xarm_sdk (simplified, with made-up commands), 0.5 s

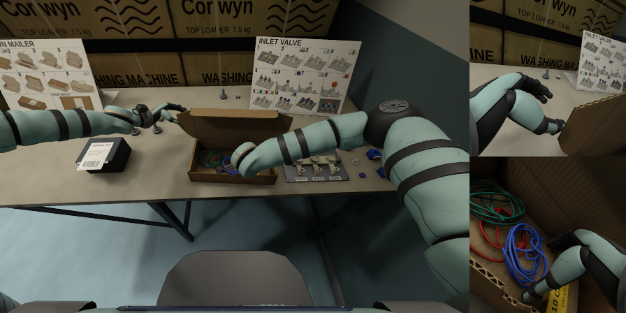R 458 -27 894, 3 0 -100, 100 -4 3, 80, tips 13 -7 104, 18 85 105, 3 85 106. L 585 180 1008, 4 -87 -50, -100 -4 0, 41, tips 12 -12 105, 18 -66 106, 3 -67 105. Base. Head 0 49. Camera 106 1 1414, 60 0 -80, 0 -100 0
right.set_servo_cartesian([457.9, -26.9, 893.6, 178.3, 0.1, 87.5])
right.set_gripper_position(843)
right.move_thumb(12.7, -7.2, 104.3)
right.move_index(18.0, 85.3, 105.3)
right.move_middle(3.4, 85.2, 105.5)
left.set_servo_cartesian([585.3, 179.9, 1007.8, -179.5, -60.1, -87.9])
left.set_gripper_position(435)
left.move_thumb(12.3, -12.5, 104.7)
left.move_index(17.6, -66.1, 105.5)
left.move_middle(3.0, -66.5, 105.1)
base.move(0.0, 0.0, 0.0)
head.move(0.0, 48.8)

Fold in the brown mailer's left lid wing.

right.set_servo_cartesian([457.9, -27.9, 884.9, 179.8, 0.0, 87.5])
right.set_gripper_position(836)
right.move_thumb(13.5, -5.8, 105.0)
right.move_index(17.9, 85.1, 105.4)
right.move_middle(4.3, 86.4, 107.1)
left.set_servo_cartesian([547.0, 178.7, 1007.4, -179.6, -60.1, -87.8])
left.set_gripper_position(437)
left.move_thumb(12.5, -12.2, 104.7)
left.move_index(17.5, -66.2, 105.5)
